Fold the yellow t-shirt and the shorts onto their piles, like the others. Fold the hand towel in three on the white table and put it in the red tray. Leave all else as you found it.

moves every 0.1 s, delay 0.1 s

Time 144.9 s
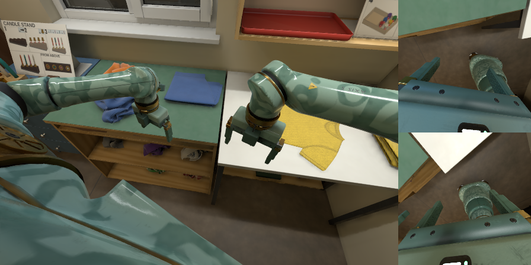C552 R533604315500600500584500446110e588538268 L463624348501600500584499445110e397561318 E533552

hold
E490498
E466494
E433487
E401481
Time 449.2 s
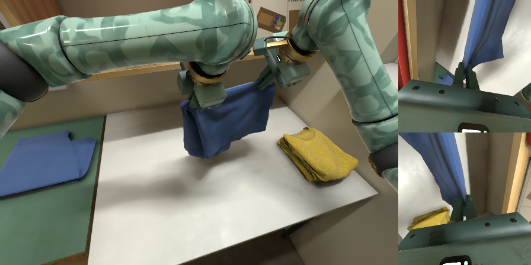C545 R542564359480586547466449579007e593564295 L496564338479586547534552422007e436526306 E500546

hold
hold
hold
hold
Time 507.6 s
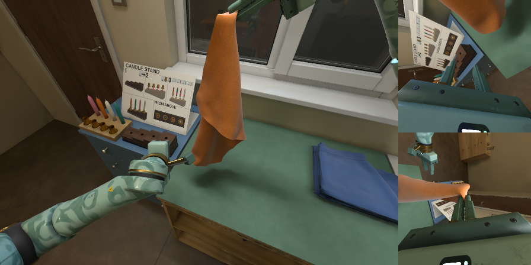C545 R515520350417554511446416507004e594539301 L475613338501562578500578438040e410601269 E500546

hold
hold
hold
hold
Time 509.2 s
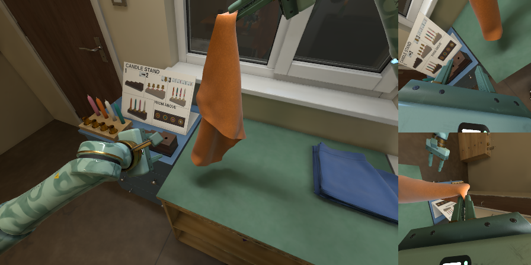C545 R515520350417554511446416507004e594539301 L468600336531564571525566429053e392592264 E500546

L497482498496502484500
L498483498496502484503
L499483499496502484500
L500484499497503484500
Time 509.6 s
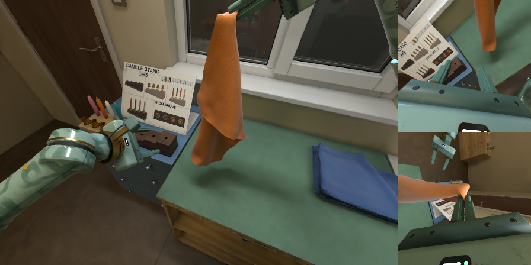C545 R515520350417554511446416507004e594539301 L467594335545560566536556425060e387588262 E500546

L502484499497503485500
L503483499496502485503
L504483500496502484500
L504484501496502484500
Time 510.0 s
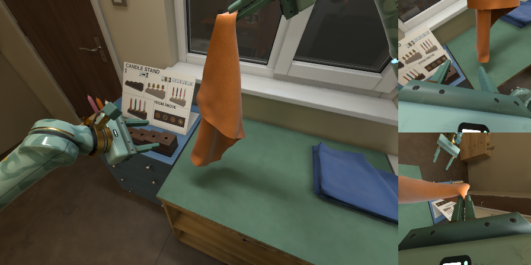C545 R515520350417554511446416507004e594539301 L468586335562550560545540420063e382584259 E500546

L503485501497503484500
L504485501497503484503
L504484502496502484500e502504497
L505484503496502484500
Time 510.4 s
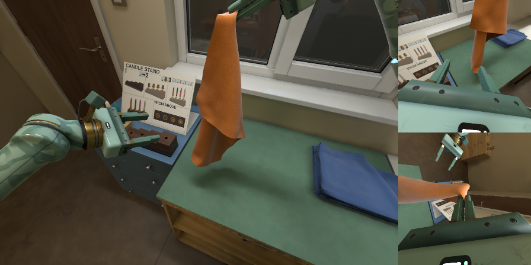C545 R515520350417554511446416507004e594539301 L470579336575537555550524417066e381584257 E500546

L506485504496502484500
L506484504497502484503
L505486504497502486500
L505488503497502488500
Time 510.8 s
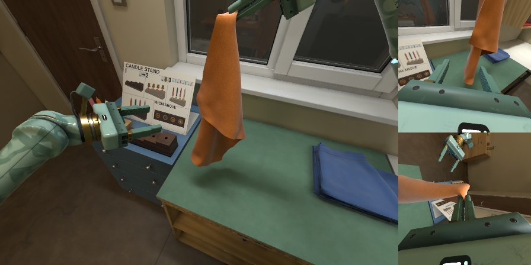C545 R515520350417554511446416507004e594539301 L472574337582524552551509414069e383586257 E500546

L505491503498501490500
L504494502499501493500
L502497501
L500498500500500499500
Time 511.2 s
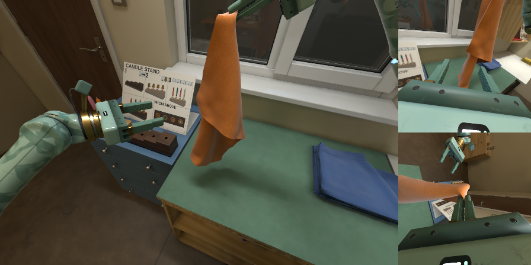C545 R515520350417554511446416507004e594539301 L474570339586515549550500413069e385589258 E500546

hold
hold
R498499498500499500500 L499499499500501501500
R496499497500498500500 L497499498500503501500
R492500495500497500500 L494498497500504501500
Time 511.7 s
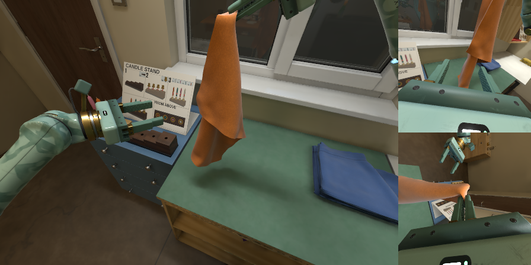C545 R515520349417554510446416507004e594538301 L473570339586515549550500413069e385588258 E500546

R490500494500496500500 L491498497499505502500
R488500493500494500500 L490498496499507503500
R487500492501494500500 L490497495499508503500
R486500492501494500500 L489496495499508502500
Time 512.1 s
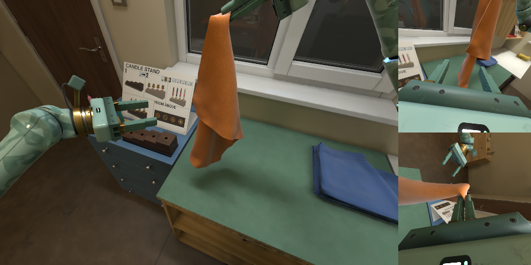C545 R511520347416554505446416504004e591538302 L470570338589518542543501410069e382585258 E500546

R487499491500494500500 L489496495499508502497
R487499491500494500500 L490497494499509503500
R487500491500494500500 L491497494499509503500
R487500491500493500500 L492497493499508503500
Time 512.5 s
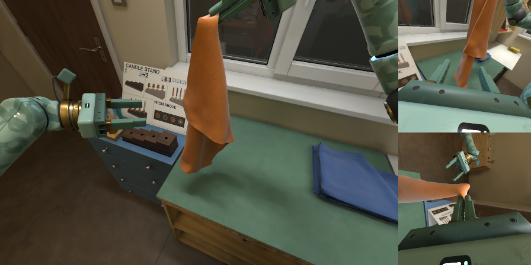C545 R505520344416554498446416500004e587538304 L466568336593522531531501405066e380582260 E500546

R488499491501493500500 L493496493499508503500
R488499490501494500500 L493497492499508503500
R488499490500494500500 L494497492499508502497
R488500490500493500500 L495497492500508502497
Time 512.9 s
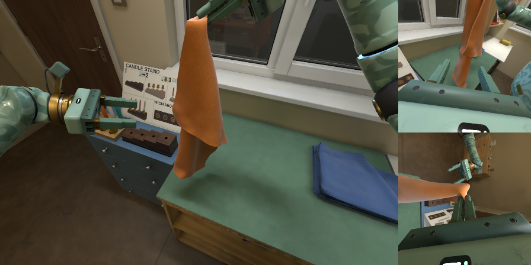C545 R499520340417554490446416494004e582537305 L462567332595527518518500402066e379578262 E500546

R488500489500493501500 L496497491500508503500
R489499489500493501500 L496497491500507503500
R489499489500492500500 L496497491500507502500
R489499489500492500500 L496497491500507502500
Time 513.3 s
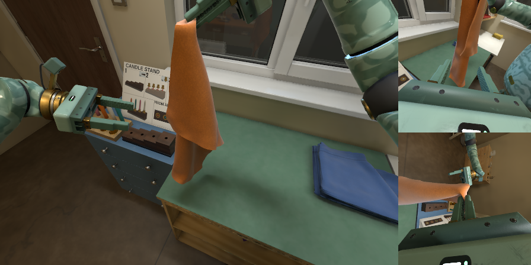C545 R495520336418554482447416489004e579538306 L460566329595530509509501400063e378575263 E500546

R488499488501492500500 L496497491500507503500
R489499489501492500500 L497498490500507503500
R489499488500492500500 L497498490500507503497
R490500488500492500500 L496498490500507503500
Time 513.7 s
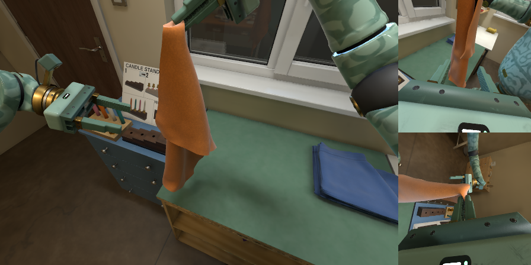C545 R490520332420554473449416483004e574536307 L458565325594534499498501400063e378573265 E500546

R490500488500492500500 L496498490500507502500
R491499489500493500500 L497498491500506502500
R492499490500494500500 L497498492500505502500
R494499492500495500500 L498498494500504502500
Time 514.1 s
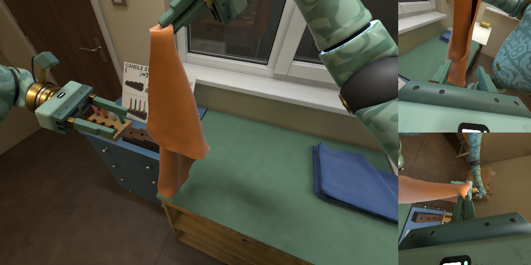C545 R485520327424554464451416478004e569535308 L457565322592537490489501401060e377571266 E500546

R496499494501496501500 L499499496499503501500
hold
R500500499 L500499499500501500500
R500500499500500500500
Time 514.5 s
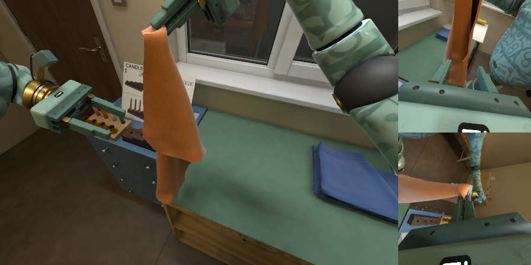C545 R484520325426554460453416475004e567535308 L456564320591539486485500401060e377570267 E500546

hold
hold
R501499500
hold
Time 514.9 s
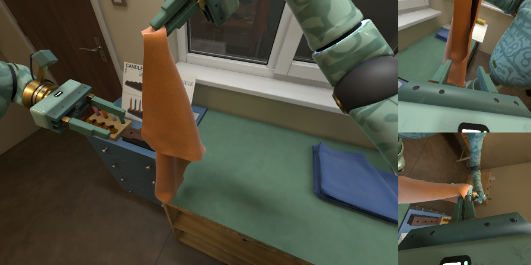C545 R483520325426554460452416475004e567535308 L456564320591539485484500401060e377570267 E500546

hold
hold
hold
hold
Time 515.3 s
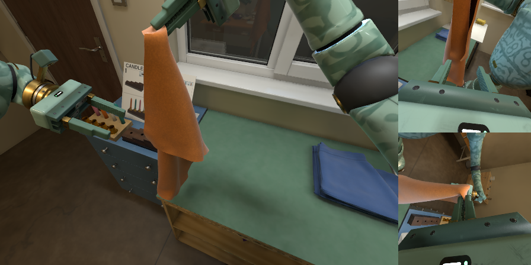C545 R484520325426554460452416475004e567535308 L456564320591539485484500401060e377570267 E500546

hold
hold
hold
hold
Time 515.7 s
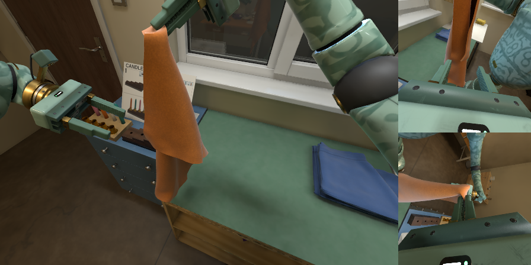C545 R484520325426554460452416475004e567535308 L456564320591539485484500401060e377570267 E500546

hold
hold
hold
hold
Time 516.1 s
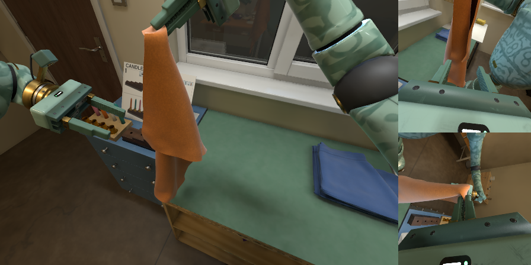C545 R484520325426554460452416475004e567535308 L456564320591539485484500401060e377570267 E500546

hold
hold
hold
hold
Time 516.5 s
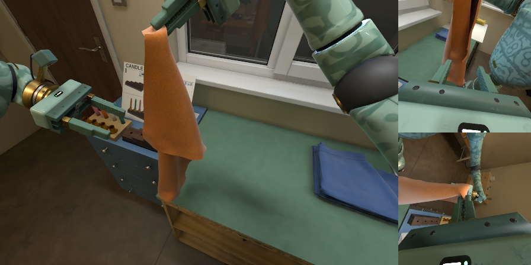C545 R484520325426554460452416475004e567535308 L456564320591539485484500401060e377570267 E500546

hold
hold
hold
hold
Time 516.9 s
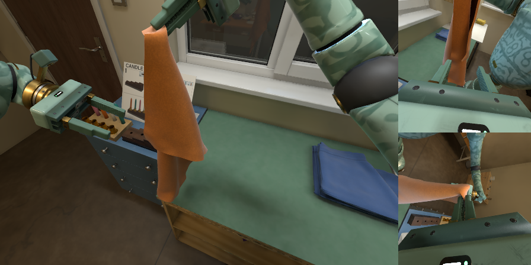C545 R484520325426554460452416475004e567535308 L456564320591539485484500401060e377570267 E500546

hold
hold
hold
hold
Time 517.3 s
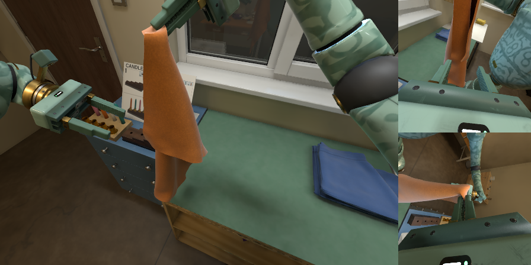C545 R484520325426554460452416475004e567535308 L456564320591539485484500401060e377570267 E500546

hold
hold
hold
hold
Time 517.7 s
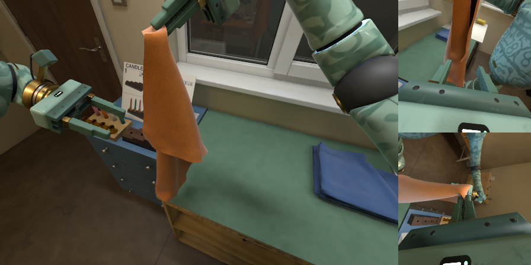C545 R484520325426554460452416475004e567535308 L456564320591539485484500401060e377570267 E500546

hold
hold
hold
hold
